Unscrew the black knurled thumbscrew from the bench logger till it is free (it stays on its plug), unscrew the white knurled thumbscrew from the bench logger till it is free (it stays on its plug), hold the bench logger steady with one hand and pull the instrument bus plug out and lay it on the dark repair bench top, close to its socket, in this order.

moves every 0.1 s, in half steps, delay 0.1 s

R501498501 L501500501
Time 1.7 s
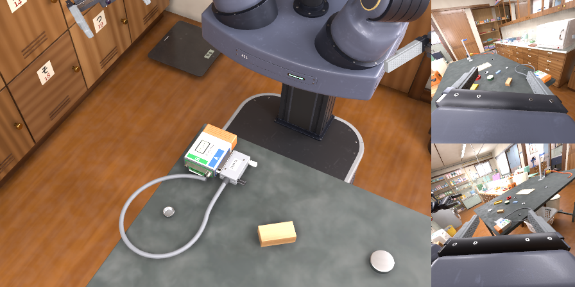C553 R453646431548507412414526456110e462586523 L573638382417507445449529581110e609578467

R507502499504500501500 L494502500503504497500
R516508496508502506500 L484508496506510494500
R527514490515504510500 L470514490510518487500
R537518486521504513500 L461520485514522483460
R545522484527506516500 L451526481516526476460
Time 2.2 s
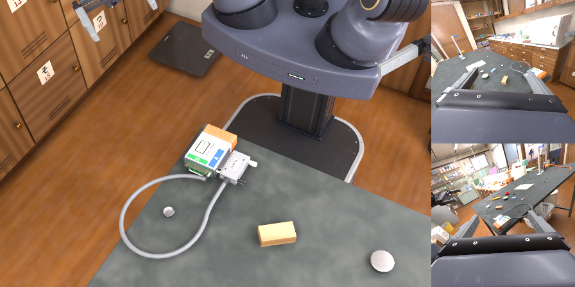C553 R457648429545516412412525459110e465584524 L568640380413515453458527587103e610578465

R554526481532508519500 L439530478515530469460
R555530479534510520500 L434532475512528463460
R557532478534512520500 L430534476509526461460
R557534475531516517500 L427532476505524459460
R554536475527518516476 L428530478499522459462
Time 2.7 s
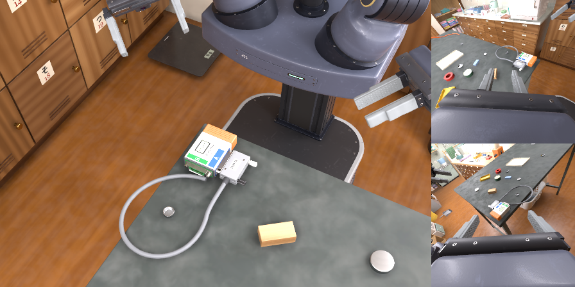C553 R470656423533547418406521474110e474581529 L551649374414546479489525596031e613580453

R550536474521522516500 L431526481495520460500
R547536474515526513500 L434524484493518462500
R541532476510526510500 L441522491492514466500
R534526478506524509500 L448522495492512469500
R527522479501522507500e505496453 L456520498490508473500
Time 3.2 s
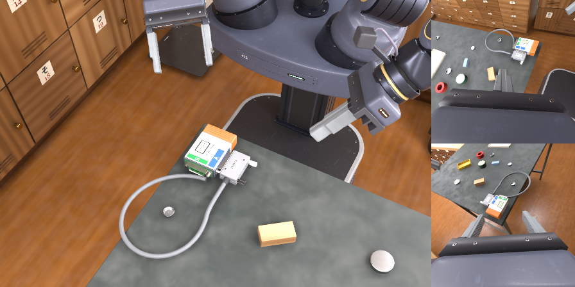C553 R483665416511562422401512496086e472581525 L534656369431571488514529595000e611583439

R527524482501520507500e508496448 L459520501490508476500
R530528479501524507500e502500431 L455528505490510470500
R536534474498532507500e503504402 L446542511488512462500
R539538471497536508500 L447554515486510457500
R541538468497538508500 L456564521486508455500
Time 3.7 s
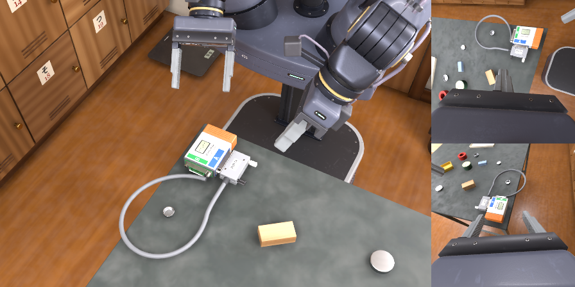C553 R489672410491563422402507517086e473581508 L523663370450585487529531591000e603584430

R539536471497536508500 L470562521486506457500
R534532478497530508500 L483558520486506463500
R527524485498524507500 L491548517488504470500
R521518488499520504500 L494536511490502476500
R511510492500512503500 L496520507495500486500
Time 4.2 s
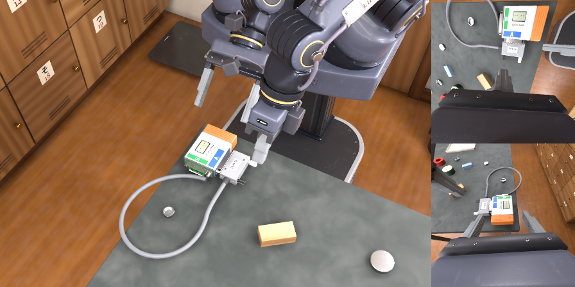C553 R499681403464560428411501546086e482586480 L515679375482596478546528584000e585586425

R506504497499504501500 L499508504497500494500
R500500503
hold
hold
hold
L500496503
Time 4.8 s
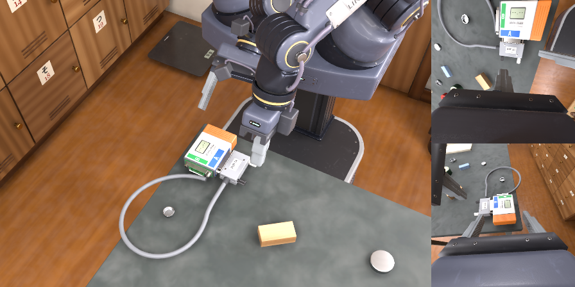C553 R500683402461559429413500549086e485588476 L515681375486596476547528584000e581586425

R500496503
hold
L500498503
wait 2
R499510499 L499512499
R496522496 L499528493500498500500
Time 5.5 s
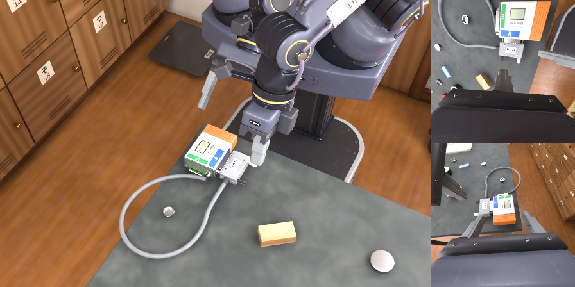C553 R500682402461559429413500548086e485587476 L514681375486596476547528584000e581586425

R493536490 L499542487
R492542489500498500500 L497546486500498500500
R492540489 L499544490
R493532490 L499536496499498499500
R496522493 L499528501
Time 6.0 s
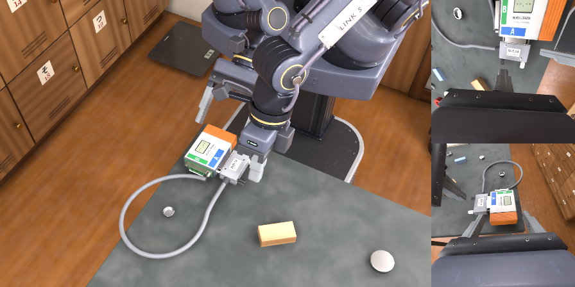C553 R498691399461559429412500548086e485592468 L514691372487596476546527585000e576589421

R496514496 L499520501
L501510501
hold
hold
R501500501500500500460 L500498503
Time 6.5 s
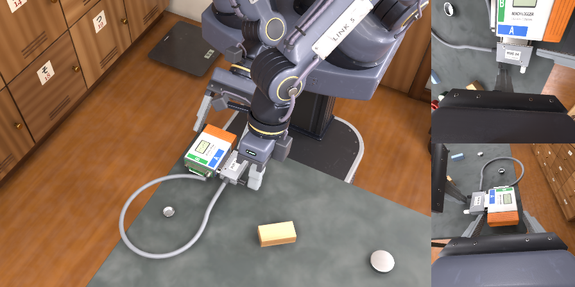C553 R497695398461559429412500548086e485595465 L514696372488596475545528585000e573591419

R501500501500500500460
R500500503500500500460
R500498503
R499498501500500500460
R500498500500500500490
R500498500500500500490
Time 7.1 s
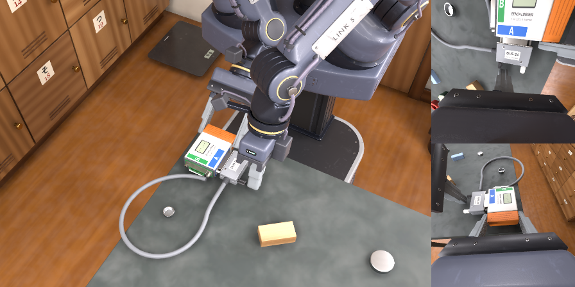C553 R497695398461559429412500548065e485595465 L514696372488596475545528585000e573591419

R501498501500500500490
hold
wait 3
R503498500 L494498506501500501500e502504493
R506498494 L489498508e499506493
R510498490 L486500511
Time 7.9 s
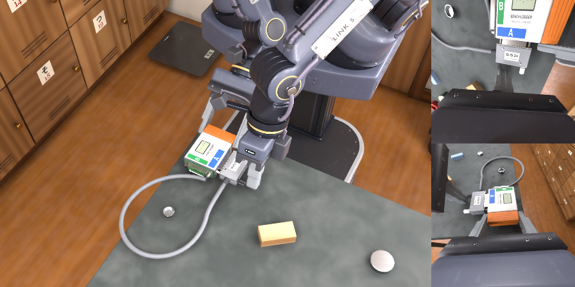C553 R497695398461559429412500548065e485595465 L513695373487596476545527585000e573591419

R513498487 L483500514501500499500
R513498487 L484498515514502495500
L486496517528504489500
L487496518537504486500
L486496520538504485500
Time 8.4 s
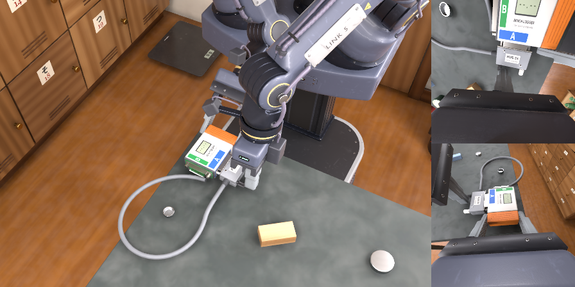C553 R498695397458559431414499551065e487595464 L512695372494599486546515588000e572594416

L486496520538504485500
L486496520538502485500
L487498518538502485500
L487498518537504486500
R507498496 L493498513526504495500
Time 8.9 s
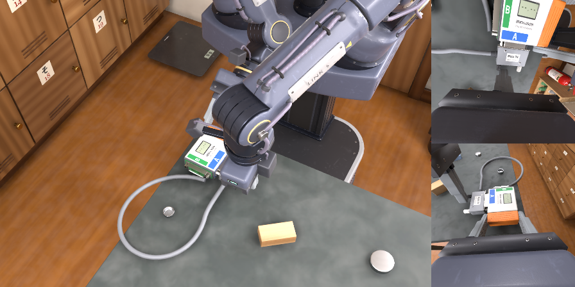C553 R498695397458559431414498551065e487595464 L513695373512598517545480587000e564604407

R501498501 L498498507513502502500
R499498504 L504500504
R498498507 L507498499500500503500
L507484499487500507500
L500472500474500514500
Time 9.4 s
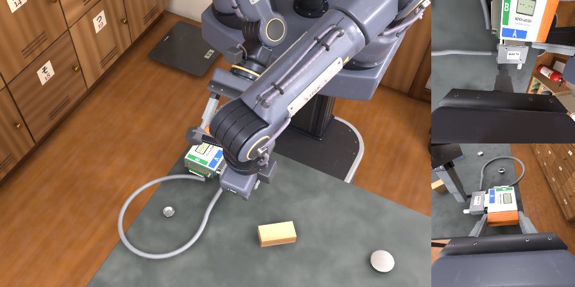C553 R497695398462559429412500548065e485595465 L514694373512596523545474585000e563608404

L487480510467502518500
L476498515467500518500e524462533
L481512512480500511500
L493514504
L496510493499500501500
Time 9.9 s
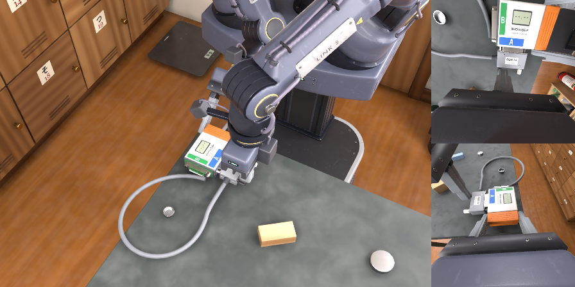C553 R497695398462559429412500548065e485595465 L510693374500600501547499588000e569598412

L490506484
L488506476
L489504474
L493496482
L499490496
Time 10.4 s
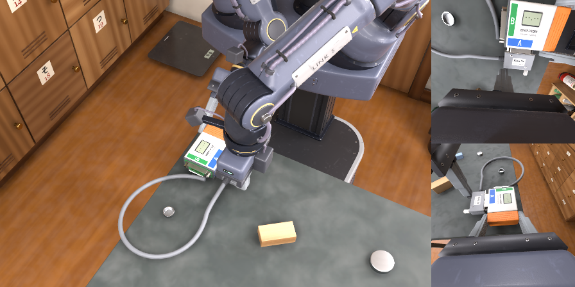C553 R497695398460559430412499548065e486595465 L508693370500600501547499588000e567600410

L508490520
L518494536
L515504527
L504510510
L494510494
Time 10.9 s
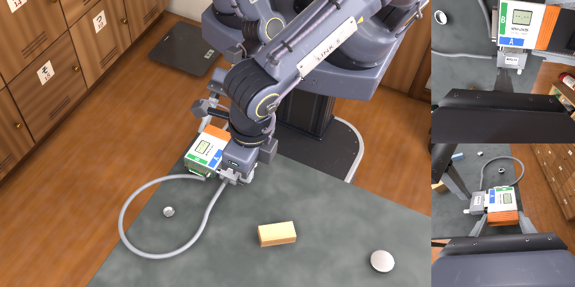C553 R497695398461559429412500548065e485595465 L510693374499600500547500588000e569598412

L490506484
L488506476
L488504473
L492496480
L499490496
